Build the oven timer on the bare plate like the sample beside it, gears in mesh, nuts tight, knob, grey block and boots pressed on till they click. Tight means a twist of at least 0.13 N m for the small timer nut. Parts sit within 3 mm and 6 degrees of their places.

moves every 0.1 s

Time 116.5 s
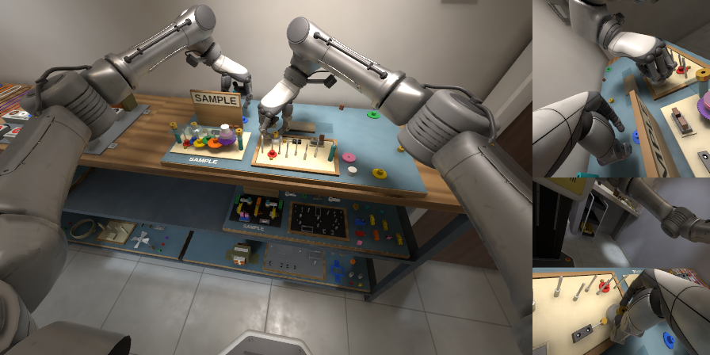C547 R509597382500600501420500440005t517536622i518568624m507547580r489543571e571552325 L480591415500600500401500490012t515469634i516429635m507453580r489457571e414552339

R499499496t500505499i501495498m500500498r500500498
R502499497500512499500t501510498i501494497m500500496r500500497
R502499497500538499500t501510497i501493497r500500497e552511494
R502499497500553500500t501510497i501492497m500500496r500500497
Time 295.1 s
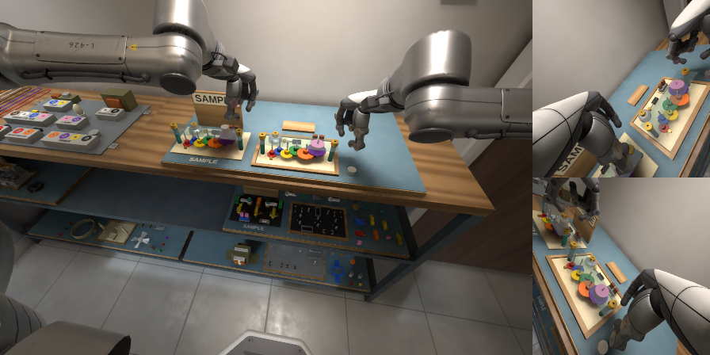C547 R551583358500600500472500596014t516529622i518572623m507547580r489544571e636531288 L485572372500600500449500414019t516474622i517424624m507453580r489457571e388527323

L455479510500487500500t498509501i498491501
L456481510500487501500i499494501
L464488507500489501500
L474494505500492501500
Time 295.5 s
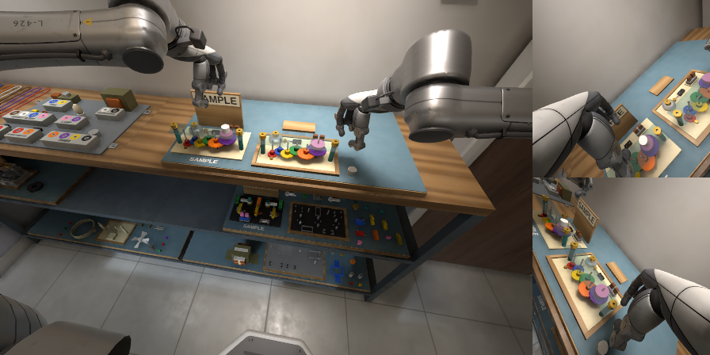C547 R551582358500600500471500596014t516529622i518572623m507547580r489544571e636531288 L470566376500600500464500407030t514481623i516417625m507453580r489457571e379523313

L486499502
hold
hold
hold
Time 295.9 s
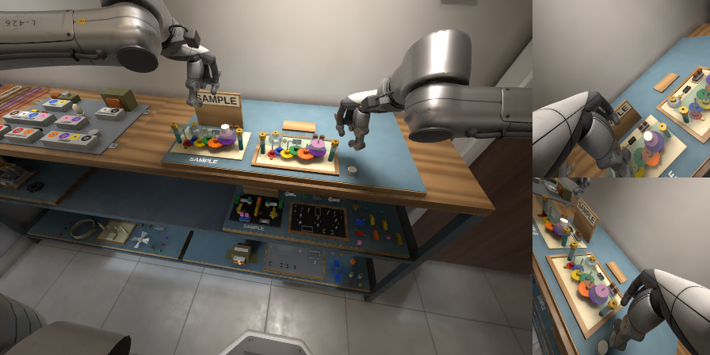C547 R551583358500600500471500596014t516529622i518572623m507547580r489544571e636531288 L466566376500600499467499406030t514482623i516417625m507453580r489457571e377523311

Rt500499501i500501502
Rt498494506i498509508
Rt496481512i498523512
Rt494469510i499533508
Rt494469504i500528502
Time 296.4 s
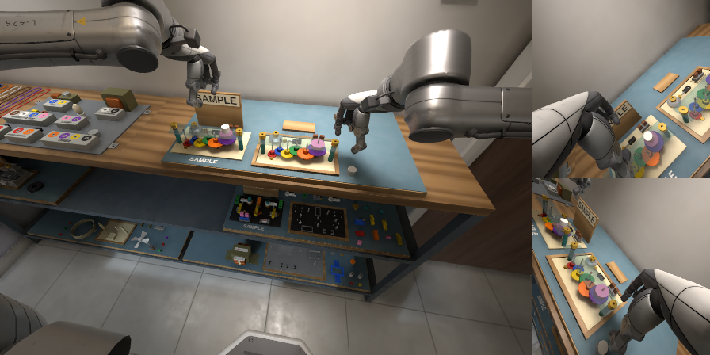C547 R551582358500600500471500596036t513517632i516590635m507547580r489544571e636531288 L466566376500600499467499406030t514482623i516417625m507453580r489457571e377523311

hold
Rt499491498
hold
hold
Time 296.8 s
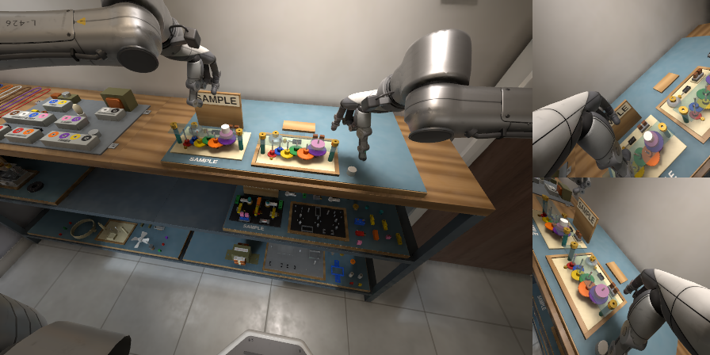C547 R551582358500600500471500596072t509491633i516612634m507547580r489544571e636531288 L466566376500600499467499406030t514482623i516417625m507453580r489457571e377523311

R501500498t501504501i501497501
R503500497t501508501i500494501
R504500496t502511501i500491501
R504500496500499500500t502511500i500490500
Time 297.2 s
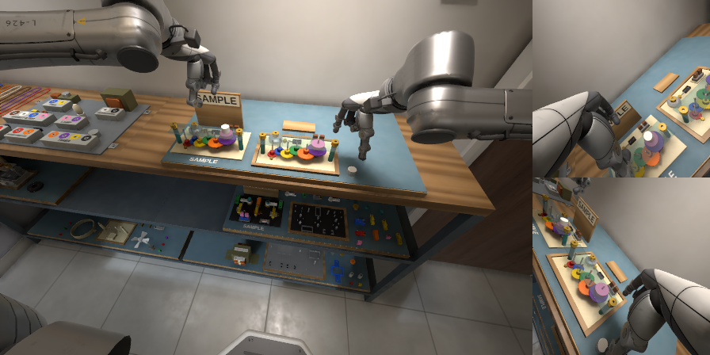C547 R552583357500600500471500596061t510498634i516605636m507547580r489544571e637531287 L466566376500600499467499406030t514482623i516417625m507453580r489457571e377523311

R504501496t502510500i500490500
R504501496500499500500t502510500i500490500
R505501495500499500500t502510500i500490500
R506501494t502510500i500490500
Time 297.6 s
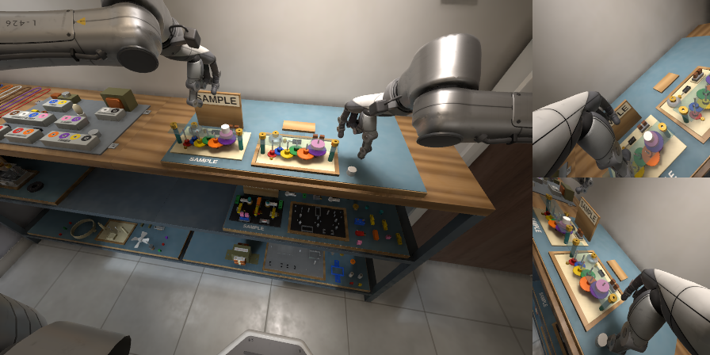C547 R553583355500600500470500595041t512511634i516592636m507547580r489544571e638531285 L466566376500600499467499406030t514482623i516417625m507453580r489457571e377523311

R507501494500499500500t502510500i500490500
R507501494500498500500t501509500i500489500
R507501494t501508500i500493500
R507501493500499500500t501506500i500495500
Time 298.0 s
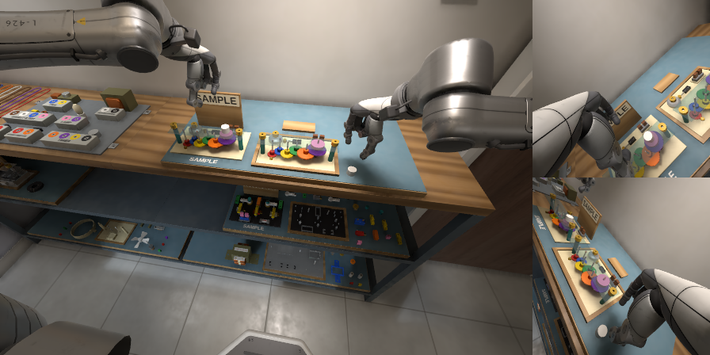C547 R556584353500600500468500595024t514523634i516579636m507547580r489544571e641532282 L466566376500600499467499406030t514482623i516417625m507453580r489457571e377523311

R507502493500499500500t500501500i500496500
R507503493500499500500t500498500i500499500
R507504494500498500500t500503499i500494499
R506504495t500501500i500499500
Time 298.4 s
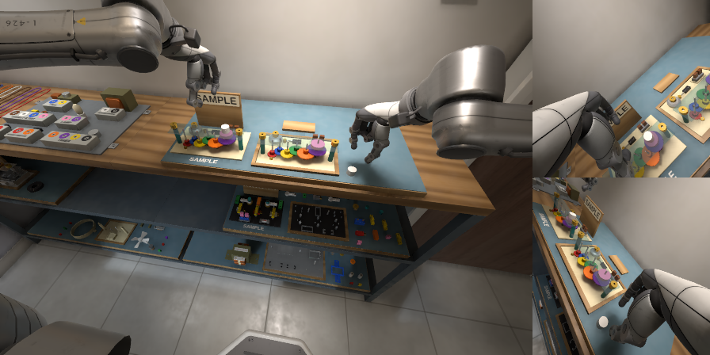C547 R559586351500600500466500594021t514524634i516576635m507547580r489544571e643532278 L466566376500600499467499406030t514482623i516417625m507453580r489457571e377523312

R506504495t500502500i500497500
R505504495500499500500i500501500
R503504496
R502504497
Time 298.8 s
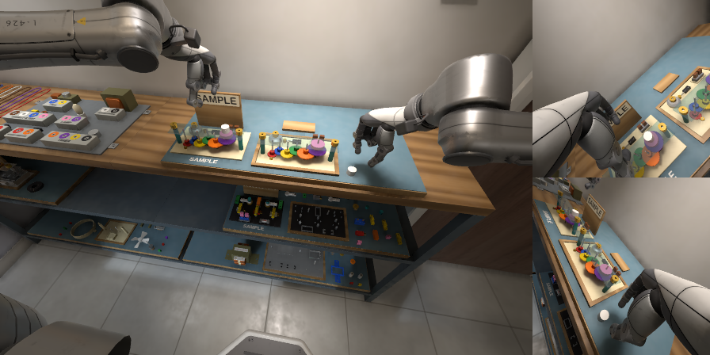C547 R561588349500600500465500594018t515526634i517574635m507547580r489544571e645533276 L466566376500600499467499406030t514482623i516417625m507453580r489457571e377523312

R502504498
R501504498
R501504498
R501504498
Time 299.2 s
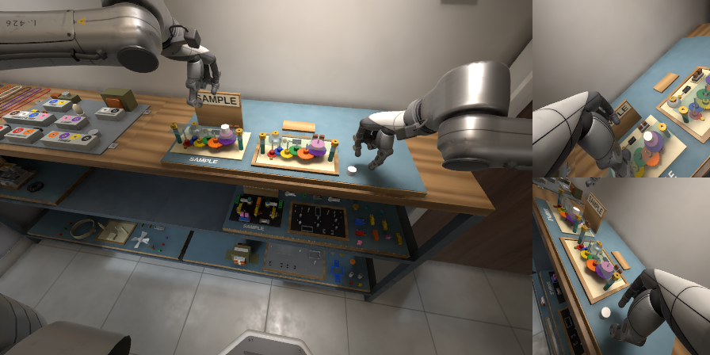C547 R562590349500600500465500594018t515526634i517575635m507547580r489544571e645534275 L466566376500600499467499406030t514482623i516417625m507453580r489457571e377523312

R500503499
R500502499
hold
hold
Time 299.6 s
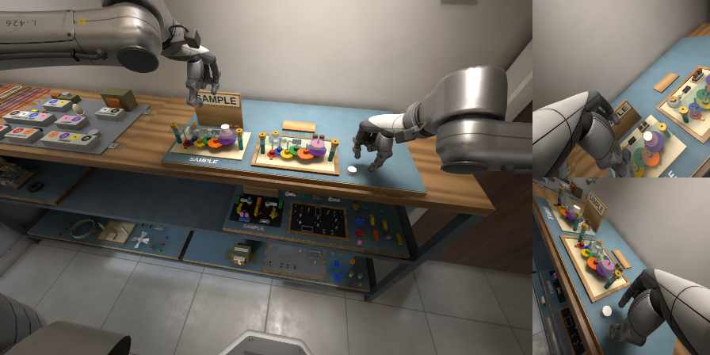C547 R562591349500600500465500594018t515526634i517575635m507547580r489544571e645535275 L466566376500600499467499406030t514482623i516417625m507453580r489457571e377523312

hold
R493504501
R488509502
R488513501
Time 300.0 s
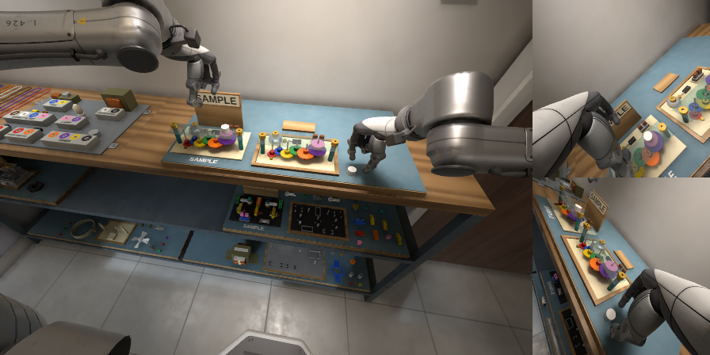C547 R559594350500600500465500594018t515526634i517575635m507547580r489544571e644537278 L466566376500600499467499406030t514482623i516417625m507453580r489457571e377523312

R492514500t500501500i499499500
R496514499t501504500i500496500
R499512499
R500507499t501504500i500495500
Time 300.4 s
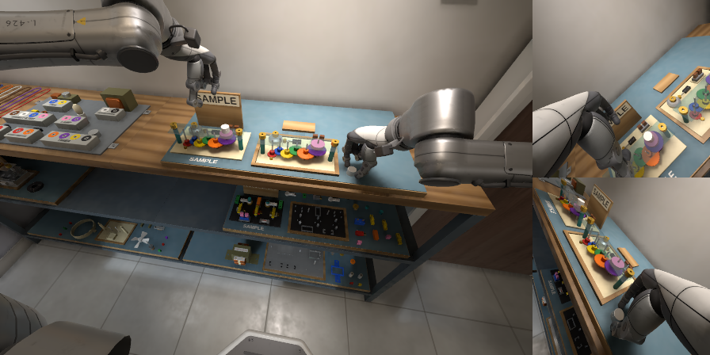C547 R557599350500600500465500594013t515530634i517571635m507547580r489544571e643541280 L466566376500600499467499406030t514482623i516417625m507453580r489457571e377523312

R500503499t501503500i500496500
Rt500503500i500495500
Rt500503500i500495500
Rt500499500i500499500
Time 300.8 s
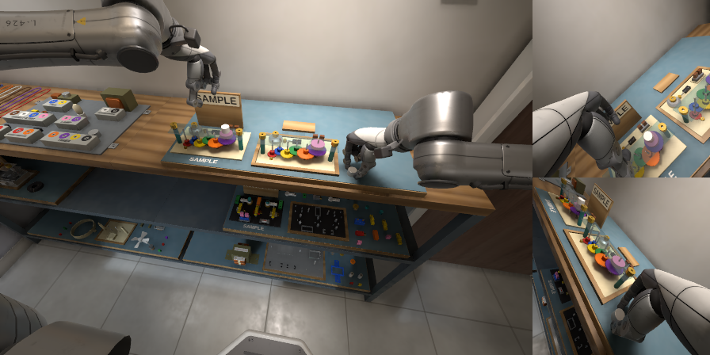C547 R557600350500600500465500594009t515532634i516567636m507547580r489544571e643542280 L466566376500600499467499406030t514482623i516417625m507453580r489457571e377523311

Rt500504499i501496499
Rt501509497i502491497m500500497r500500497
R500497499t501513496i502488496
R500488499t501512497m500500496r500500497
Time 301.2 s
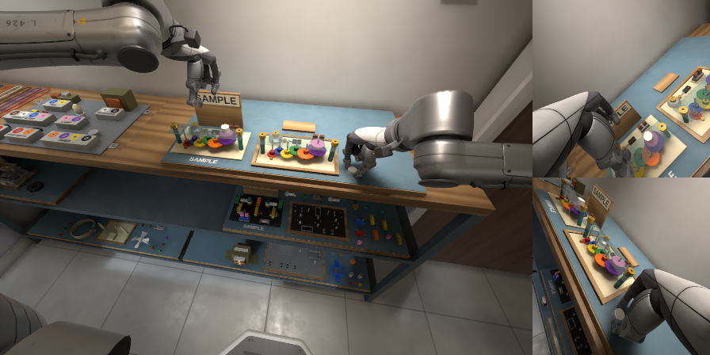C547 R557600350500600500465500594007t516533633i517566635m507547577r489544568e643542280 L466566376500600499467499406030t514482623i516417625m507453580r489457571e377523311

R500478499t501512497m500500497r500500497e499483499
R498469500t501512497m500500497r500500497
R495465502500501500500t501512497m500500497r500501497
R488467507500504500500t501512497m500500497r500501497
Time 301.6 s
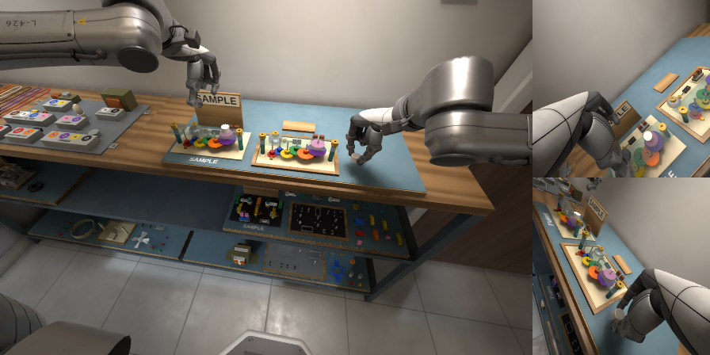C547 R556587351500600500466500594007t516533634i517566635m507547573r489544564e642534280 L466566376500600499467499406030t514482623i516417625m507453580r489457571e377523312

R481472512500507500500t501511497m500500497r500501497
R475479517500509500500t501511497m500500497r500501497
R471486519500510500500t501512497m500500497
R469492519500510500500e468494535
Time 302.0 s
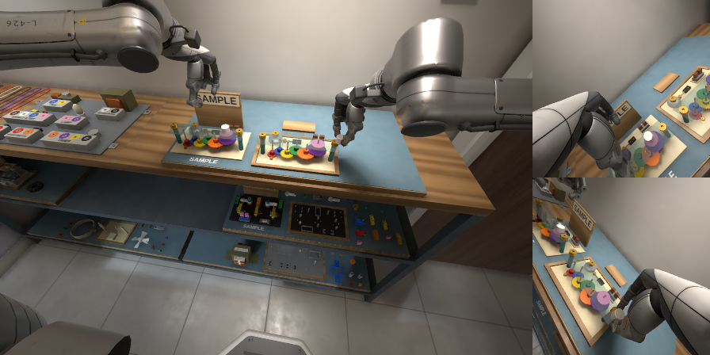C547 R545579358500600499479500598007t516533634i517566635m507547569r489545561e633530291 L466566376500600499467499406030t514482623i516417625m507453580r489457571e378523311

R469497518500510500500t501512497m500501498r500501499e466497534
R476505514501509499500
R484511510501506500500
R493509505501503500500
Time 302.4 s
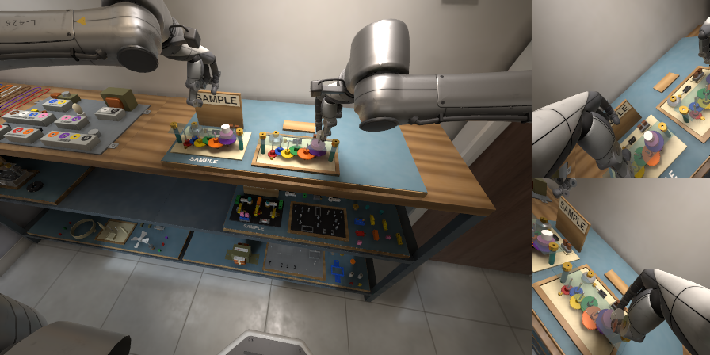C547 R536581364500600500490500599007t516533634i517566635m507548568r489546560e622530303 L466566376500600499467499406030t514482623i516417625m507453580r489457571e378523311

hold
R500499498
hold
hold
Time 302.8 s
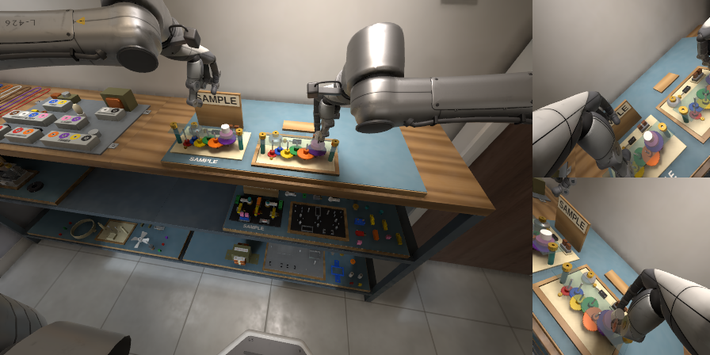C547 R535582364500600500490500600007t516533634i517566635m507548568r489546560e621531304 L466566376500600499467499406030t514482623i516417625m507453580r489457571e378523311

R501500500
R502501501
R501502500
R501503499
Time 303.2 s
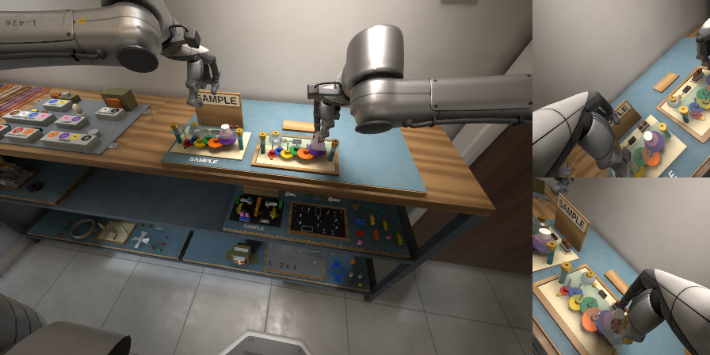C547 R536583365500600500490500599007t516533634i517566635m507548568r489546560e621531304 L466566376500600499467499406030t514482623i516417625m507453580r489457571e378523311

hold
R501502499
hold
hold
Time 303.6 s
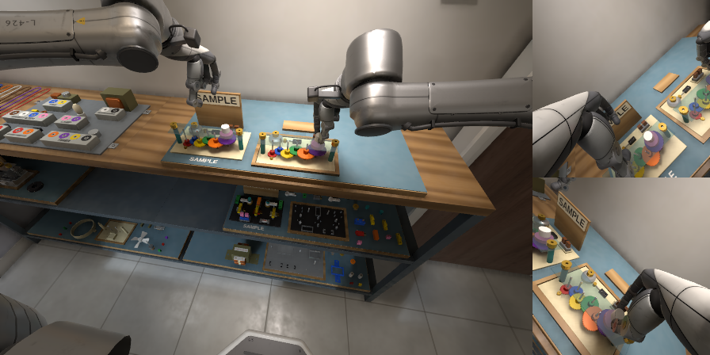C547 R536584365500600500490500600007t516533634i517566635m507548568r489546560e621532304 L466566376500600499467499406030t514482623i516417625m507453580r489457571e378523311

hold
R500502498t501506499i501494499
R500504498t500499500i500499500
Ri500501500
hold
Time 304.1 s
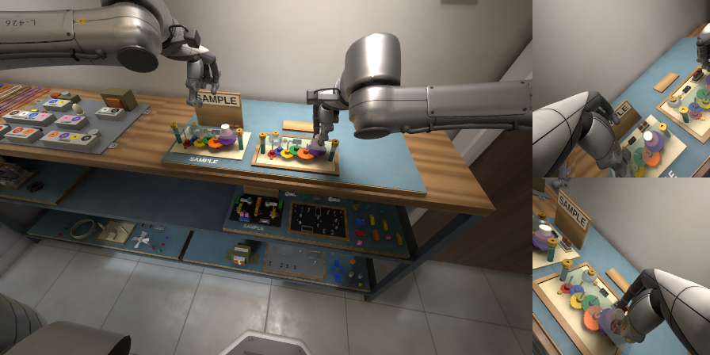C547 R536585365500600500490500600009t516532634i517567636m507548568r489546560e621533304 L466566376500600499467499406030t514482623i516417625m507453580r489457571e378523311

Rt500499500i500501500
R501498499
R501492499t499495500i500505500m500500501r500500501
R500485500t499495500i499507500m500498504r500498505
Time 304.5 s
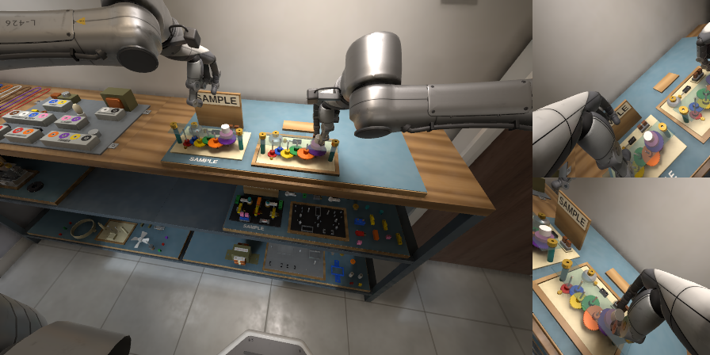C547 R536584365500600500490500599012t515530634i517570636m507548568r489546560e621532304 L466566376500600499467499406030t514482623i516417625m507453580r489457571e378523311

R499486504m500498508r500499506
R499491509m499499508r500499506
R499497512m499500507r500499506
R498501512m500500502
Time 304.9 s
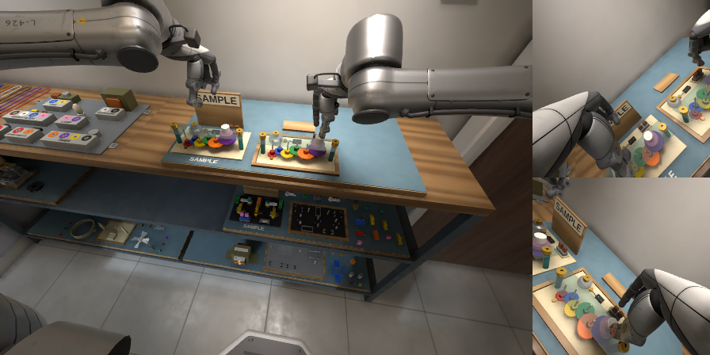C547 R535580368500600500490500599018t515526634i516576636m507546577r489544568e620531305 L466566376500600499467499406030t514482623i516417625m507453580r489457571e378523311

R499505507m500500502r500499503
R500508502m500501502
R501510499
R501514498
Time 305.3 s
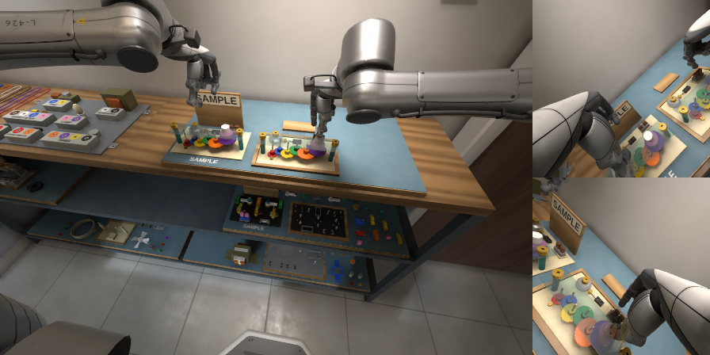C547 R535582371500600500490500599019t515526634i516576636m507546579r489543571e619532306 L466566376500600500467499406030t514482623i516417625m507453580r489457571e378523312

R502519499e501509501
R501523500
R501523500
Rt499498502
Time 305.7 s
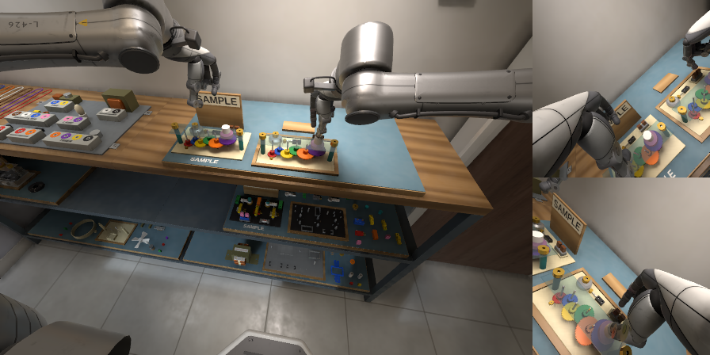C547 R535583372500600499490501599017t515528632i516576636m507547580r489543571e619532308 L466566377500600500467500406030t514482623i516417625m507453580r489457571e378523313

hold
Rt499497503
hold
R501524500t499497503
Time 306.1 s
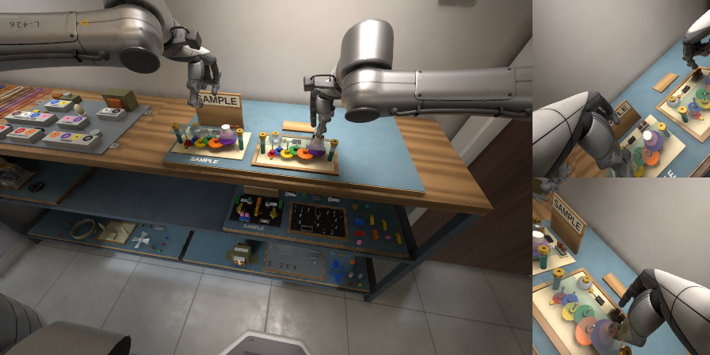C547 R535582372500600498489501599018t515527633i516576636m507547580r489543571e618532308 L466566377500600500467500406030t514482623i516417625m507453580r489457571e378523313

hold
R502525499
R502524499t499496502
R502517499
R502509499
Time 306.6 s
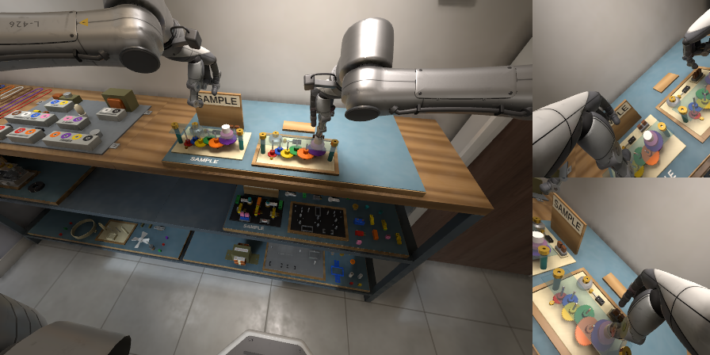C547 R535582372500600498489502599017t515528634i516576636m507547580r489543571e618532307 L466566377500600500467500406030t514482623i516417625m507453580r489457571e378523313

R501504499
R502498498
R505488496t499496501
R510478495t499497500
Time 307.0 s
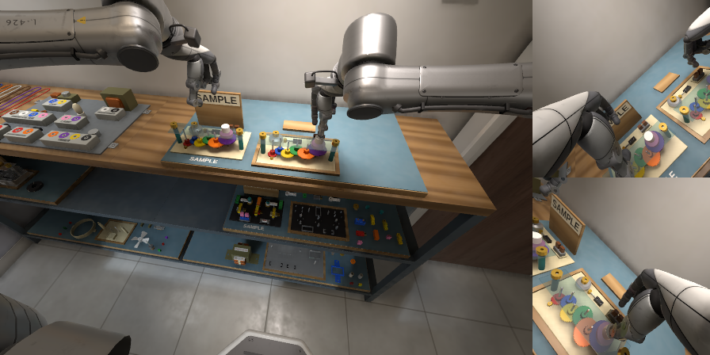C547 R535580370500600499490501599021t514524636i516576636m507547580r489543571e619530305 L466566376500600499467499406030t514482623i516417625m507453580r489457571e378523311

R521472491501501500500t500501499
R534473488501502500500t501505498i500497499
R543480487500503500500t500501499i500501500e529487469
R547486486500503500500t499496499i500505500
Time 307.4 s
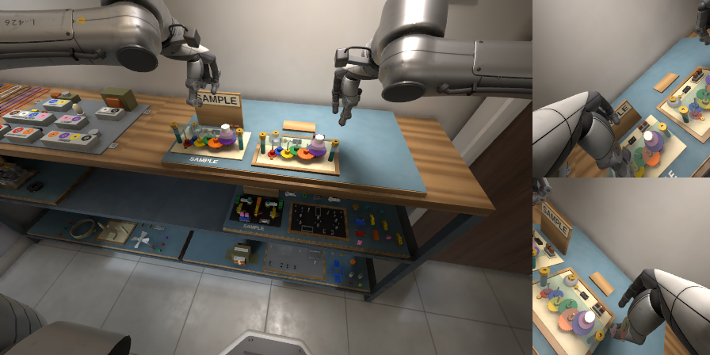C547 R548570367500600500493500600018t515526635i516575635m507547580r489543571e628524296 L466566376500600499467499406030t514482623i516417625m507453580r489457571e378523311

R548489485500503500500t499492499i500509500
R548490485
R547491485499502500500t499496500
R544493486499503500500
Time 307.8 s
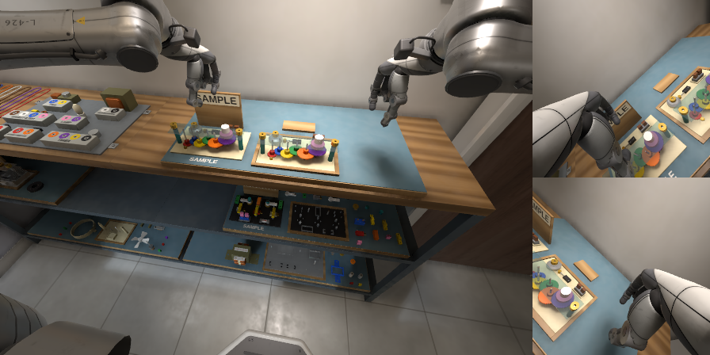C547 R568566361500600500496500600030t513519634i516584635m507547580r489543571e640523279 L466566376500600499467499406030t514482623i516417625m507453580r489457571e377523311

R534498489
R524502492500502500500
R513503496
hold
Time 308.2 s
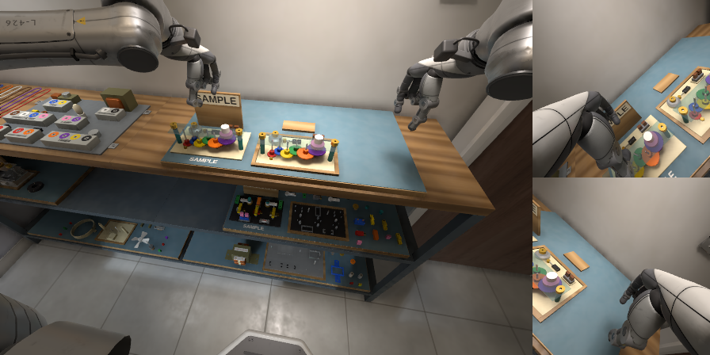C547 R579566358499600500499500600031t513518634i516584635m507547580r489543571e645523270 L466566376500600499467499406030t514482623i516417625m507453580r489457571e377523312

hold
hold
hold
hold
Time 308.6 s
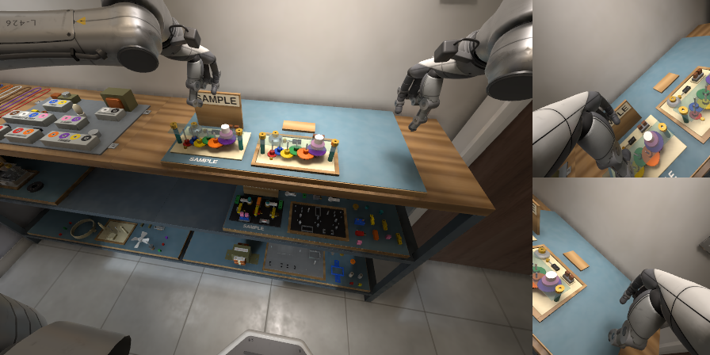C547 R579566358500600500499500600031t513518634i516584635m507547580r489543571e645523270 L466566376500600499467499406030t514482623i516417625m507453580r489457571e377523311

hold
hold
hold
hold
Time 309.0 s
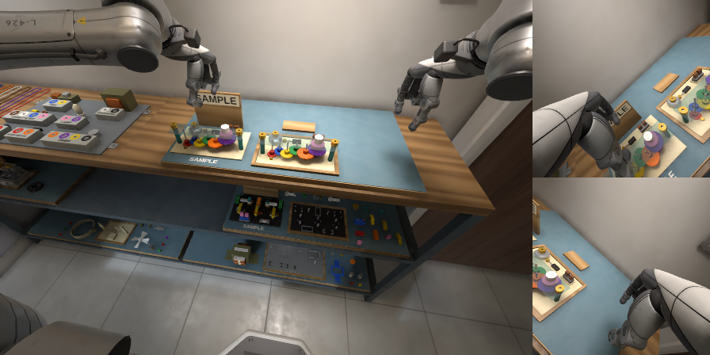C547 R579566358500600500499500600031t513518634i516584635m507547580r489543571e645523270 L466566376500600499467499406030t514482623i516417625m507453580r489457571e377523312

hold
hold
hold
hold
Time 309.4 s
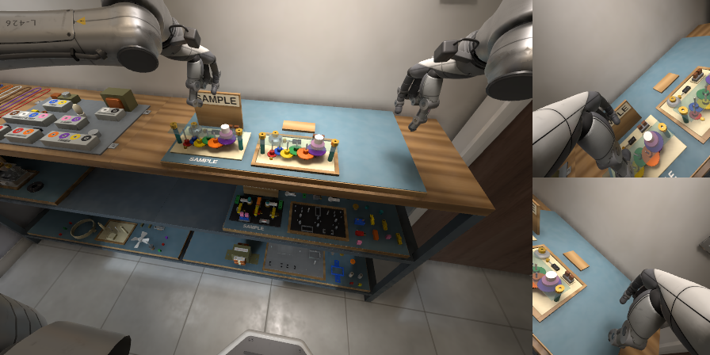C547 R579566358500600500499500600031t513518634i516584635m507547580r489543571e645523270 L466566376500600499467499406030t514482623i516417625m507453580r489457571e377523312

done
